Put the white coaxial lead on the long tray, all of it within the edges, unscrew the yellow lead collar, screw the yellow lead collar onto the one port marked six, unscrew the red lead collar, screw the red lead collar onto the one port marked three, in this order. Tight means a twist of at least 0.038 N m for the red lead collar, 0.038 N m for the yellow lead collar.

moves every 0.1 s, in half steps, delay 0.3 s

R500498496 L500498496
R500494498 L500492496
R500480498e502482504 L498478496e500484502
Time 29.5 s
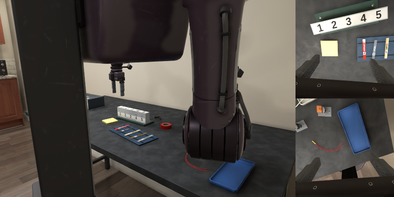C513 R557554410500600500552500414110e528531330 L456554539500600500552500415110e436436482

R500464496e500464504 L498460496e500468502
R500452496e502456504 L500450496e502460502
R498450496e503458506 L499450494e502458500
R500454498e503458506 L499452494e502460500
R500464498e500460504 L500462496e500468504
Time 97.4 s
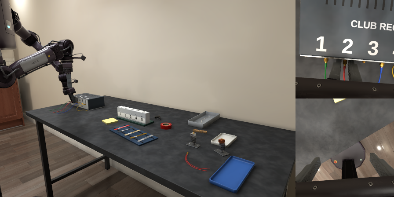C513 R390539529500600500536500407110e347516455 L347590648517597519575500434014e289464622

L498498500523500528500
L496496500525498528500
L496496498525500528500
L496496500525500528500
L496496500525500528500
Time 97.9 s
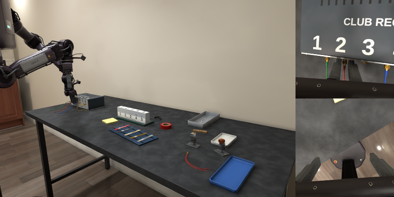C513 R390539529500600500536500407110e347516455 L346591649496593537572528436014e295469621

L498496500525500528500e564538473
L498496498523500526500
L498496496514500515500
hold
hold
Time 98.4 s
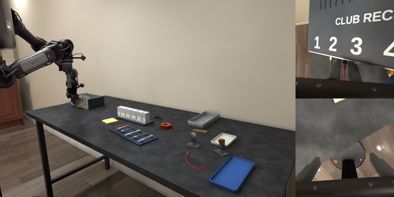C513 R390539529500600500536500407110e347516455 L346590649474578557560560446014e309478616

L498498498
L500498498502500500497
L502498498502500500496
hold
hold
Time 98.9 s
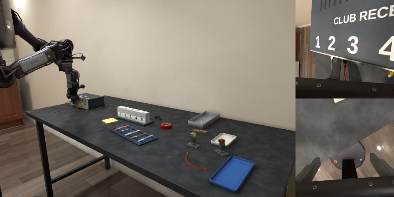C513 R390539529500600500536500407110e347516455 L345590649471574560558564449014e313481614

hold
L498496498500500500497
hold
hold
hold
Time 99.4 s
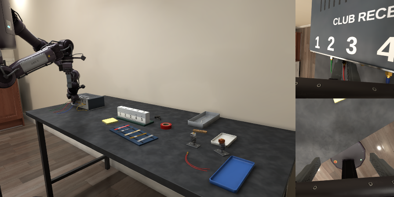C513 R390539529500600500536500407110e347516455 L345590649471574561557564449008e313482614

hold
L498498496500500500496
hold
hold
L498498496500500500508
hold
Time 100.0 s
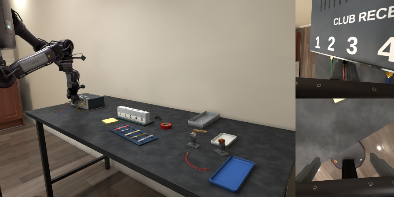C513 R390539529500600500536500407110e347516455 L345590649471574561557564449008e313481614

hold
hold
hold
hold
L497498494491500489500
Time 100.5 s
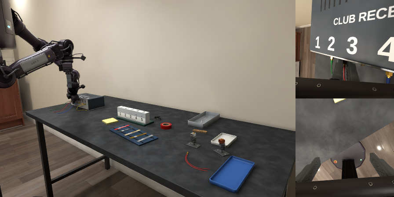C513 R390539529500600500536500407110e347516455 L345590649471574561557564449008e313481614

L497500494480500480500
L497500494477500476500
L497500494477498474500
L497498494477498474500
L497498494477500476500
L497498494479500476500
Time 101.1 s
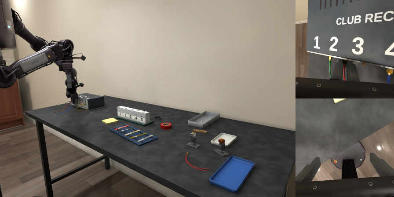C513 R390539529500600500536500407110e347516455 L346590649481584552565550442008e305476618

L497498494479500476500
L497498494477500476500
L497498494477500476500
L497498494479500476500
L497496494479498476500
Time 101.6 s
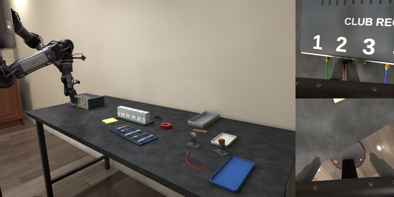C513 R390539529500600500536500407110e347516455 L346591648503595532573520435008e293467622

L497496494477498476500
L502496496479500474500
L499498494496500476500
L495498494508496481500
L495500490500496478500
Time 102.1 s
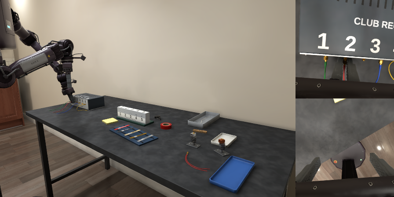C513 R390539529500600500536500407110e347516455 L346591647526596512575488435008e286463622

L499502490488498477500
L501512492488500485500
L505520491
L505514493
hold
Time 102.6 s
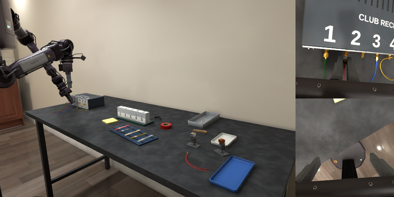C513 R390539529500600500536500407110e347516455 L346591646545589507571469437008e283463621

hold
hold
hold
hold
hold
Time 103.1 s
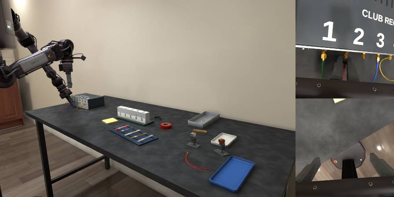C513 R390539529500600500536500407110e347516455 L347594645547588505571466438008e284466621

L500498500
hold
hold
hold
L512506483495500492500
L523512468489500487500
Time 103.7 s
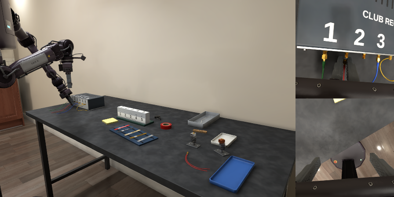C513 R390539529500600500536500407110e347516455 L347594646547588505571466438008e284466620

L525502465491500491500e510512497
L521486470498500496500e506494503
L512476483
L503474494
L504478500
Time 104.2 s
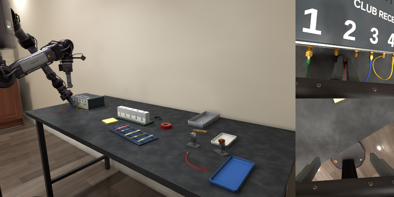C513 R390539529500600500536500407110e347516455 L352595640553585500568458440008e285469620

L505486506
L505492506
L504496504
hold
hold
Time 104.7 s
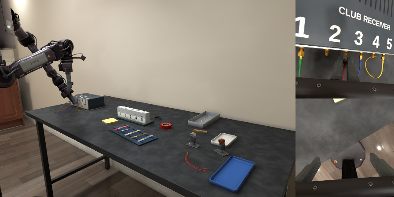C513 R390539529500600500536500407110e347516455 L354591640553585500568458440008e284465621

hold
hold
L500498500
L502498500
L502498500
L502498502
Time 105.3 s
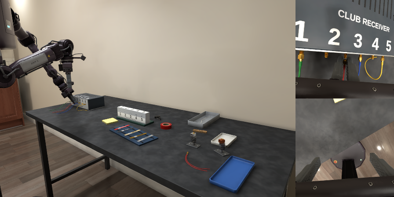C513 R390539529500600500536500407110e347516455 L354591640553585500568458440008e284465621

L502498502494504505500
L500496500489506509500
L500496500493504507500
hold
hold
